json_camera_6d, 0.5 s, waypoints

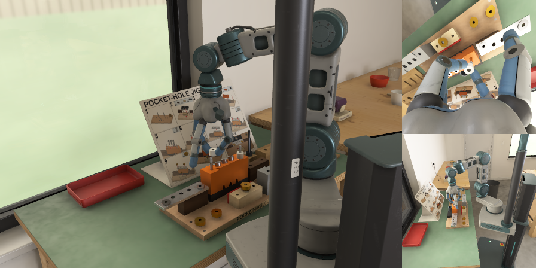R 34 43 1090, 4 93 37, -83 -17 53, 15, tips 0 -18 157, 98 0 156, 0 17 157, -99 0 155. Base. Camera 609, -4 -93 -37
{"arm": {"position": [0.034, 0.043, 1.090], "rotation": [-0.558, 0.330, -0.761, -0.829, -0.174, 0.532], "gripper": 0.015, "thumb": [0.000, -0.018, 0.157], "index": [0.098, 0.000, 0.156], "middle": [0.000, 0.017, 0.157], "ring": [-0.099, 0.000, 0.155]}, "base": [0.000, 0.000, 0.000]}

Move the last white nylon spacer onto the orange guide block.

{"arm": {"position": [0.029, 0.046, 1.090], "rotation": [-0.562, 0.331, -0.758, -0.826, -0.182, 0.533], "gripper": 0.000, "thumb": [0.000, -0.008, 0.152], "index": [0.098, 0.000, 0.156], "middle": [0.000, 0.002, 0.149], "ring": [-0.098, 0.000, 0.156]}, "base": [0.000, 0.000, 0.001]}
